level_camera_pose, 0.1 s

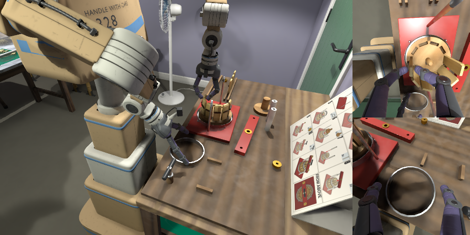R 33 525 526, 64 77 -3, -4 0 -100, 126, tips 0 -75 146, 0 74 147. L 117 455 737, -2 100 2, 92 3 -38, 13, tips 0 15 146, 0 -15 146. Base. Camera 1394, 0 61 79, 100 0 0
R508631381564577497496500400126t500500500i500500500 L529614434498600502592503462013t500500500i500500500 B500500500

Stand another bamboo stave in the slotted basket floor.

L529614434498600502592503462019t500503500i500496500
